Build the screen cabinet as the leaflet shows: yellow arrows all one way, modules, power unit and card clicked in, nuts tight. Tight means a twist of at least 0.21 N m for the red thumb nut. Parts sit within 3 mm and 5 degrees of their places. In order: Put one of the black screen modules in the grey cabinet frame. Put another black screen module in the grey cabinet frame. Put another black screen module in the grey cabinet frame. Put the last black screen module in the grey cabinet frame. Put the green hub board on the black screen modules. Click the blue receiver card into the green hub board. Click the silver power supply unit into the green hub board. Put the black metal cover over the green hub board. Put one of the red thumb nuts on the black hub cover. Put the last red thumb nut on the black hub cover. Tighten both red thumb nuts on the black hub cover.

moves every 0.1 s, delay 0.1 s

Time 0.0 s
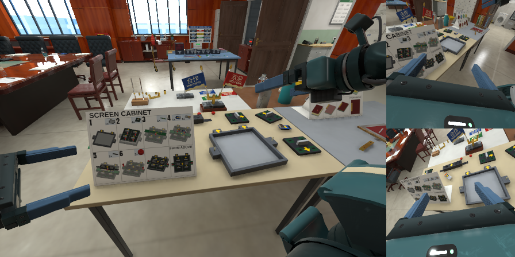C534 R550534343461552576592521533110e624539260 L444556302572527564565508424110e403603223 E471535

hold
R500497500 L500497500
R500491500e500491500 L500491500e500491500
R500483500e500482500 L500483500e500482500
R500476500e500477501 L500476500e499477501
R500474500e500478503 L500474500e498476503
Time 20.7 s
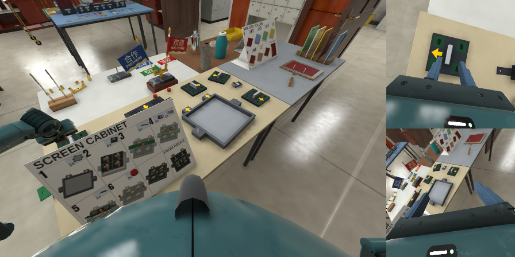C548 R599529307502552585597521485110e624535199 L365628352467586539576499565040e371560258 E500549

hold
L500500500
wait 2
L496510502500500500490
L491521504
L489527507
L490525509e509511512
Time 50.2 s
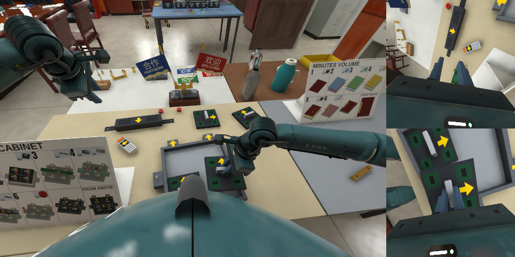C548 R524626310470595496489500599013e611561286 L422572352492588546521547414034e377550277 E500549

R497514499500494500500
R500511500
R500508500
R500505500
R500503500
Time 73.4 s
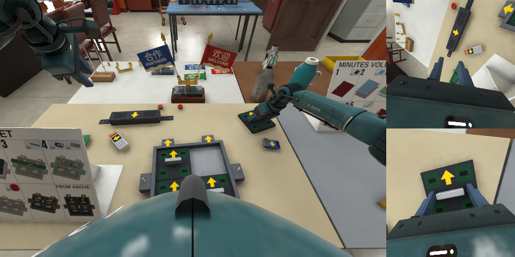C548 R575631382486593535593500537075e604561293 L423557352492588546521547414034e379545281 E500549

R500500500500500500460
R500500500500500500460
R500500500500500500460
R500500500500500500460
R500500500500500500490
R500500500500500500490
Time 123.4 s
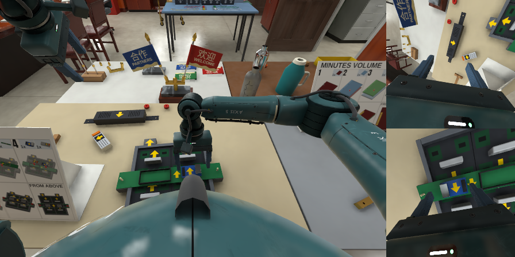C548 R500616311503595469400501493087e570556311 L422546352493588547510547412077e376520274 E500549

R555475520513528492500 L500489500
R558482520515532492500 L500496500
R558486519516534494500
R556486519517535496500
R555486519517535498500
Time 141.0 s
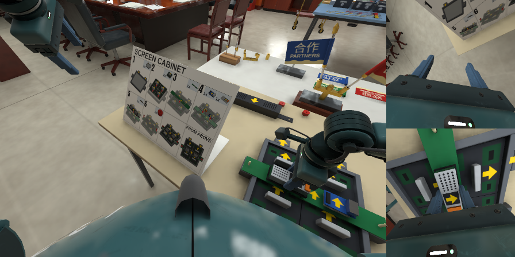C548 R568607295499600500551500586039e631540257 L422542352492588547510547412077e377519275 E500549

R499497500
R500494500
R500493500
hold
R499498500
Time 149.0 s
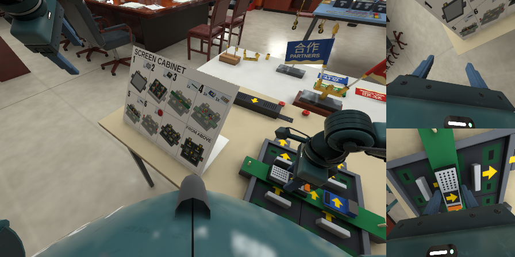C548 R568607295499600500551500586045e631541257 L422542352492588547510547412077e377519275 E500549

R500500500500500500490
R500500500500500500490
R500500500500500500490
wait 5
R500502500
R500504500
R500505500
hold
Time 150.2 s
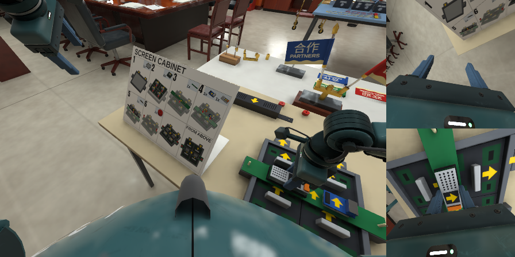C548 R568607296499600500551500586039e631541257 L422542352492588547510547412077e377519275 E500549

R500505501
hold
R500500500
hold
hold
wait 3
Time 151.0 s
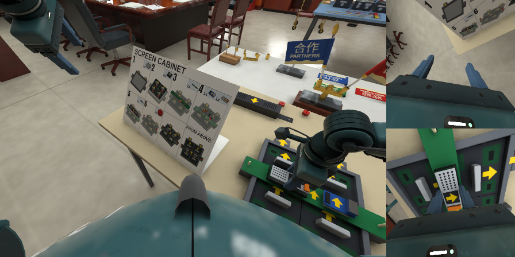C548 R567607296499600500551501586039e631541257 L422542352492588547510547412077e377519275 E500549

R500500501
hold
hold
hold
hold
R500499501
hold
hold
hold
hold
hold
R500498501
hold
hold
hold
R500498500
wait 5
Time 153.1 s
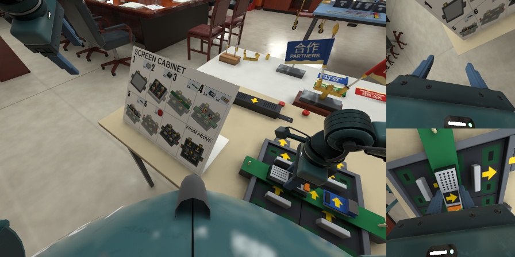C548 R567607296499600500551501586039e631541257 L422542352492588547510547412077e377519275 E500549

R501498500
R501497500
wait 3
R500501500
R500502500
R500502500
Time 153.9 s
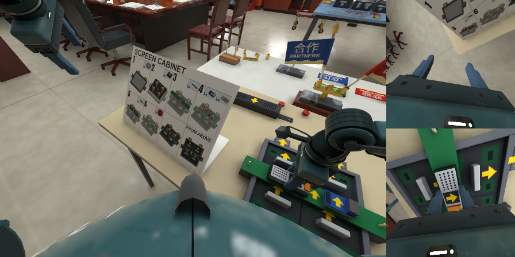C548 R567606295499600500551501586039e631541257 L422542352492588547510547412077e377519275 E500549

R500500500500500500520
hold
R500500500
hold
hold
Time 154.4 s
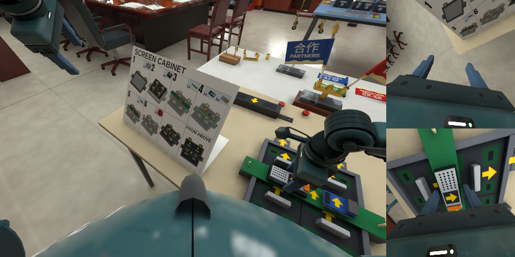C548 R567607296499600500551500586059e631541257 L422542352492588547510547412077e377519275 E500549

hold
hold
hold
R500501500
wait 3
R500487504
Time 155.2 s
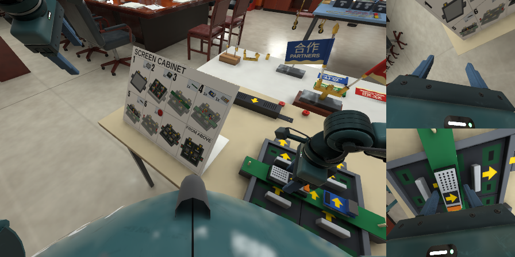C548 R568607296499600500551501586059e631541257 L422542352492588547510547412077e377519275 E500549

R502475512
R504475529501500502500
R506483545503500505526
R507490555504501507500
R507496558505501508500
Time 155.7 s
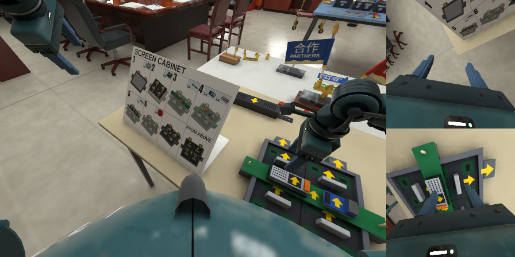C548 R570598310494600503551501586068e630539260 L422542352492588547510547412077e377519275 E500549

R507499559506500509500
R507499560507500509500e492501520
R507499560507501510500e491500521
R506498560507501510500
R506499560507501510500
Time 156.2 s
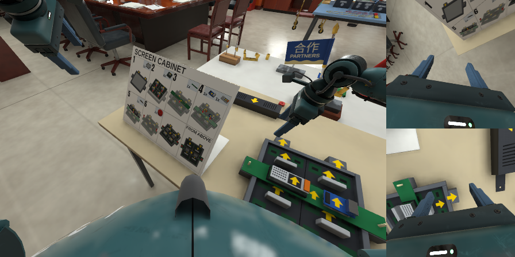C548 R573597342478597513552501585085e626541271 L422542352492588547510547412077e377519275 E500549

R507499560507501510500
R507499559507501510500
R507499558507501509500
R506501553506501508500
R504503547505501506500
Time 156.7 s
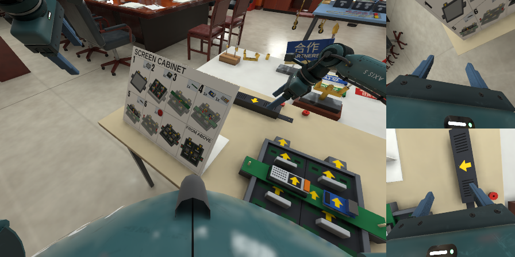C548 R577597374461589524553501585085e616545286 L422542352492588547510547412077e377519275 E500549

R501506537504501504500
R498509526502500503500
R496511515501500501500
R495511507
R496509503
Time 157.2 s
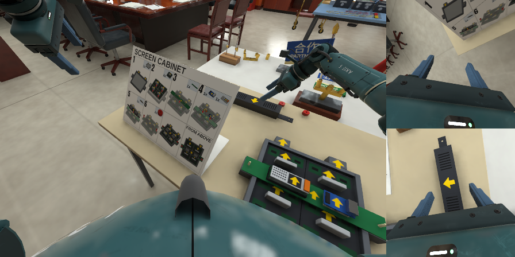C548 R576601389456586527554501584085e602548299 L422542352492588547510547412077e377519275 E500549

R497507502
R498505502
hold
R500501500
hold
R500500500
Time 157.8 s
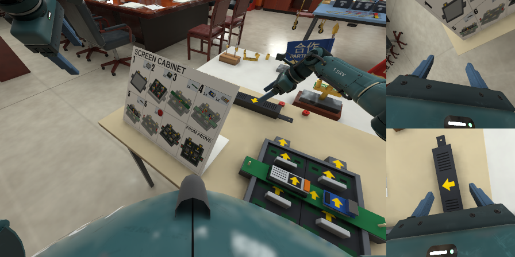C548 R575603390456586527554500584085e600549300 L422542352492588547510547412077e377519275 E500549

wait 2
R496510500500500500489
R491520500
R488526503
R488525506500501499500
R489520505
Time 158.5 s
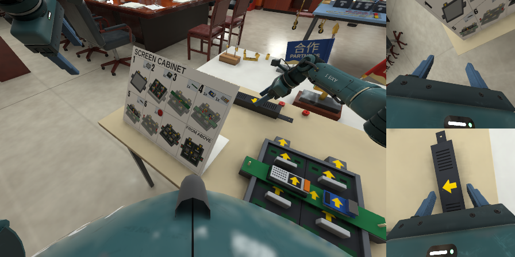C548 R572610390457586527554500584074e598552301 L422542352492588547510547412077e377519275 E500549

R493514504
R497507502
hold
hold
R500500500500500500460
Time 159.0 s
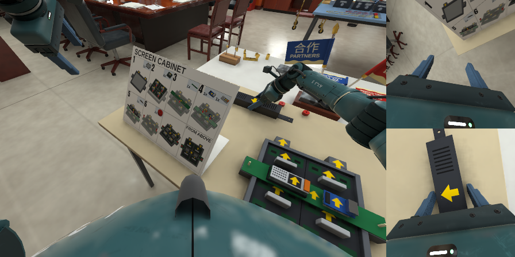C548 R569617392457586528554500584074e594555303 L422542352492588547510547412077e377519275 E500549

R500500500500500500460
R500500500500500500460
R500500500500500500460
R500500500500500500490
R500500500500500500490
R500500500500500500490
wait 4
R500487500
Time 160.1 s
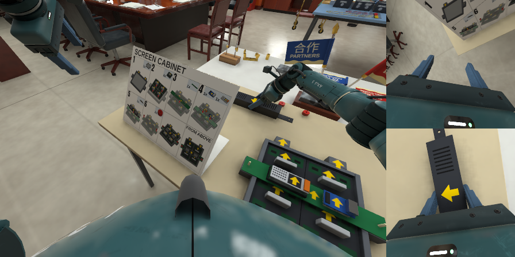C548 R569617392457586528554500584058e594555303 L422542352492588547510547412077e377519275 E500549

R500473500500499500500
R501457499500496500500
R504449495500491500500
R513449486501480501500
R523458475501469501500
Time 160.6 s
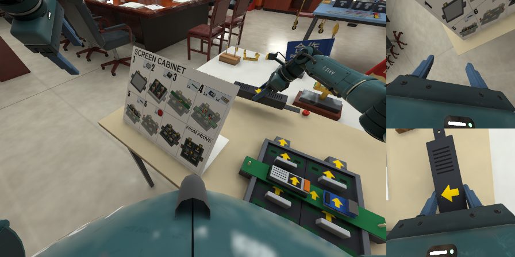C548 R569601391456586525549500587058e597548302 L422542352492588546510547412077e377519275 E500549

R529473467500463500500
R529487461500462500500
R522496457500462500500
R515499454501462500500
R507499453501462500500
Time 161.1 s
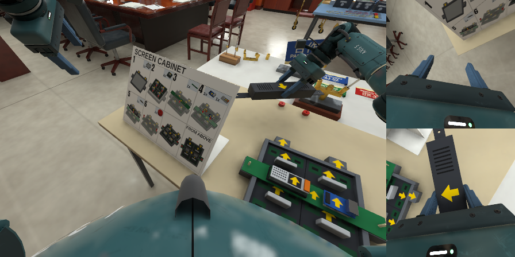C548 R583588373449586494487500599058e597541303 L422542352492588546510547412077e377519275 E500549

R502500453500462500500
R499501455499461500500
R498501456500462499500e517496487
R497501457500462499500e517487486
R497500457499462500500e515480486 Le500500500
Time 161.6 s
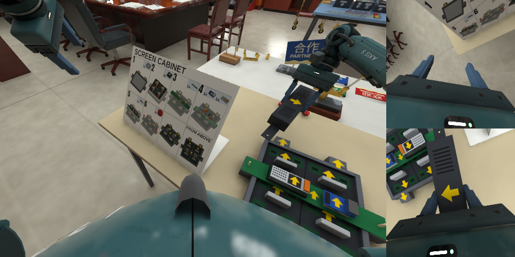C548 R584587349466586463426499567058e608541295 L422542352492588546510547412077e377519275 E500549

R498500458499462500500e513482486
R499501459499462500500e512485486
R498501459499462500500e512488485
R498501459499462500500e512488484
R498500458500462500500e511491485
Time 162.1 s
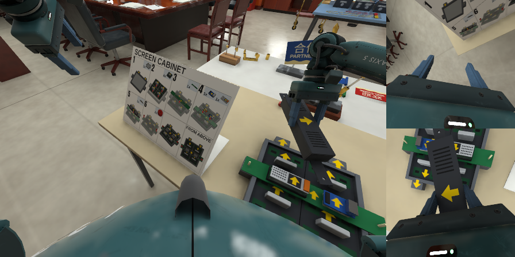C548 R583588327499586449400500502058e615533287 L422542352492588546510547412077e377519275 E500549

R498500458500462499500e511490484
R498501456499463499500e510489484
R497501454499463500500
R496503453499465500500
R495505455499469499500e507495488
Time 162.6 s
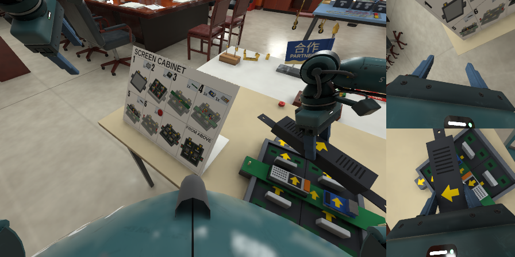C548 R582587304532586460422500437058e622528278 L422542352492588546510547412077e377519275 E500549

R495510465499478499500e503494494
R496514477499487500500
R498515488499494500500
R499514496
R500512499
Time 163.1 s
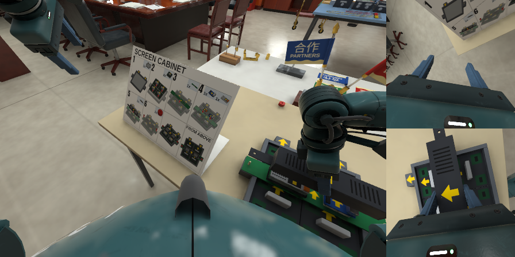C548 R580592288544586474449500414058e623528275 L422542352492588546510547412077e377519275 E500549

R500509500
R500505500
R500503501
hold
hold
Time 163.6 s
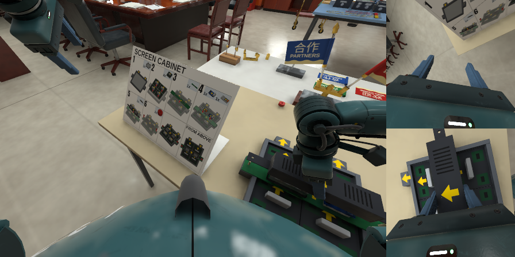C548 R580597288544586473449499414058e623530276 L422542352492588547510547412077e377519275 E500549

R499500500
hold
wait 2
R500500499
R500502499
R500504500
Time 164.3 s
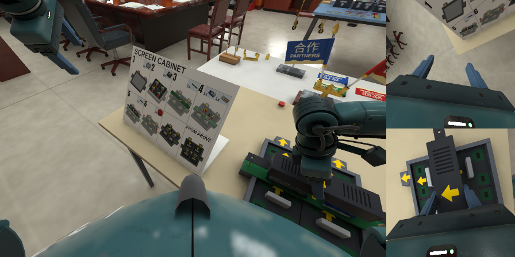C548 R580597288544586474449500414058e623530276 L422542352492588547510547412077e377519275 E500549

R500505500
R499505500
R499505500
R500504500
R500504500
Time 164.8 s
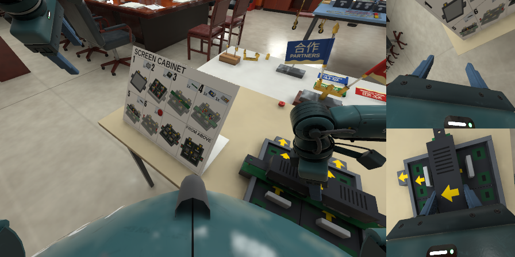C548 R580600288544586474449499414058e623531277 L422542352492588547510547412077e377519275 E500549

R500504500
R500503500
R500502500
R500502500
R500503500
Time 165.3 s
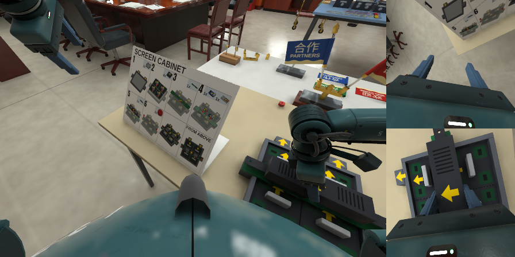C548 R580602288544586473449499414058e622532277 L422542352492588547510547412077e377519275 E500549

R500503501
R500504500
R500505500
R500505500
R500505500
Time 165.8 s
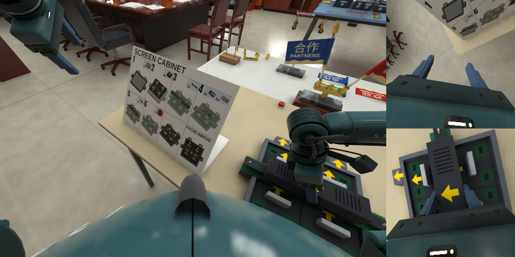C548 R580604288544586473449499414058e622533278 L422542352492588547510547412077e377519275 E500549

R500505500
R499504500
R499503500
R499502500501500501500
R500501500
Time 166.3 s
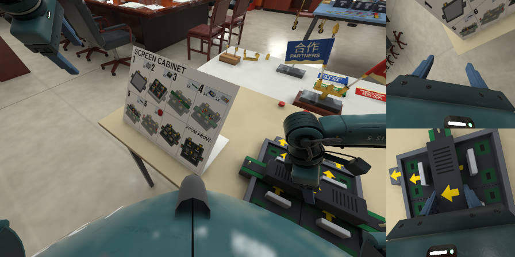C548 R580607288545585473449500414058e622533279 L422542352492588547510547412077e377519275 E500549

hold
hold
R500501500500500500520
R500500501
hold
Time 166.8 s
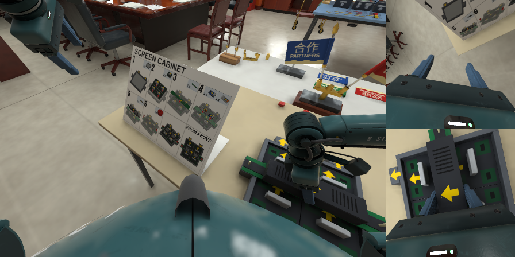C548 R580607288545585474449500414065e622534279 L422542352492588547510547412077e377519275 E500549

hold
hold
hold
hold
R497485505
R495472513501501500500
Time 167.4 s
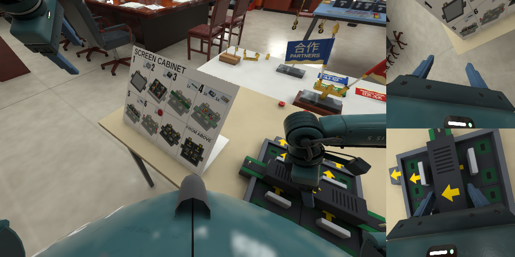C548 R580606288544586473449500414078e622533279 L422542352492588547510547412077e377519275 E500549

R498470530507507500500e497483502
R505476547513513499477
R510486558518519499500
R514495563522523500500
R515499565524525501500
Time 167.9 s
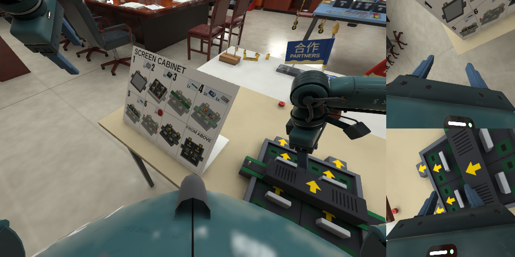C548 R581594311540590483432517429060e620527280 L422542352492588547510547412077e377519275 E500549

R515500565525527502500
R515501565526529504500e496500506
R516501565527530506500e495500507
R516501565526530507500
R515500566524530509500
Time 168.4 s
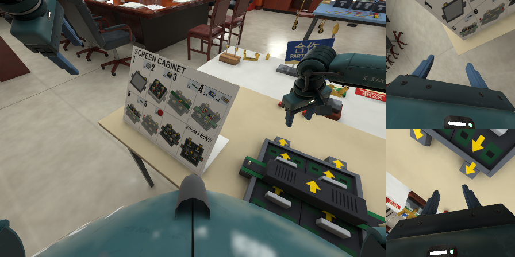C548 R590595346531595507406532486055e618528283 L422542352492588547510547412077e377519275 E500549

R515500566523529511500
R515501564521527511500
R514504559518523510500
R513508552515518509500
R511514539511513507500
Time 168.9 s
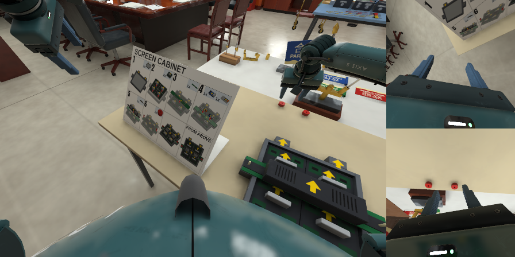C548 R597596379523593528409510540055e611532292 L422542352492588547510547412077e377519275 E500549

R508518526508509505500
R505517514505505503500
R503514507
R502510504
R501507503
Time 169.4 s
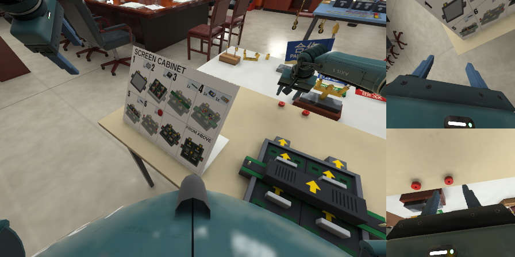C548 R601603389520592535414499551055e605538297 L422542352492588547510547412077e377519275 E500549

R501504502
hold
R500502500
hold
hold
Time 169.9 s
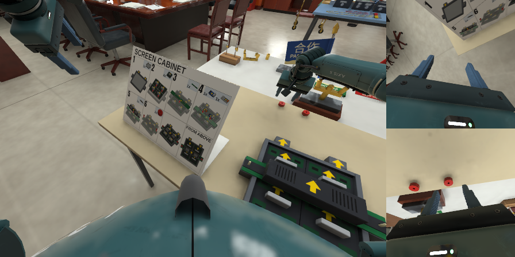C548 R601605390520591535414499551055e604539298 L422542352492588547510547412077e377519275 E500549

hold
R504509502500496500489
R507520504500493500500
R508526507500492500500
R506525509500493500500
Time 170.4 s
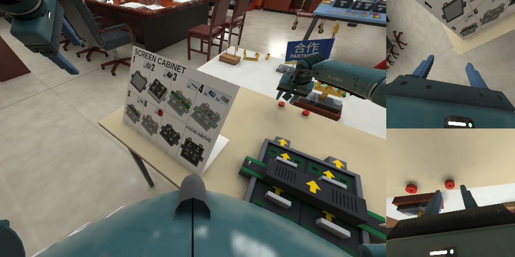C548 R603611391518592536411500545044e604541298 L422542352492588547510547412077e377519275 E500549

R503521508
R502515505
R501507502
R501502501
hold
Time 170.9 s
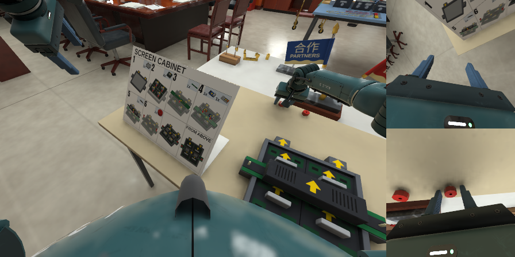C548 R605619394516592537409500541044e599547301 L422542352492588547510547412077e377519275 E500549

R500500500500500500460
R500500500500500500460
R500500500500500500460
hold
hold
hold
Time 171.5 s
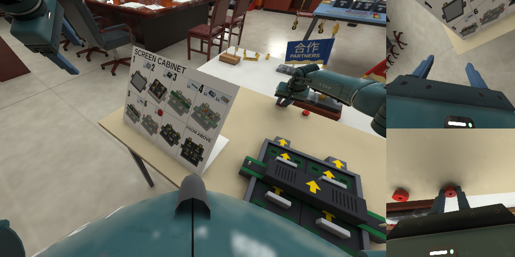C548 R605619394516592537409500541026e599547301 L422542352492588547510547412077e377519275 E500549

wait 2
R500489500
R499476500
R498461498
R496453494
R487454482e521471484 Le500499500
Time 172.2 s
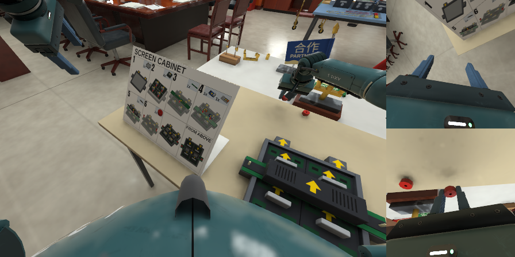C548 R604607393516591537409500541026e602542300 L422542352492588546510547412077e377519275 E500549

R477464469
R470479459
R466492454499500500500
R465498452
R464500451
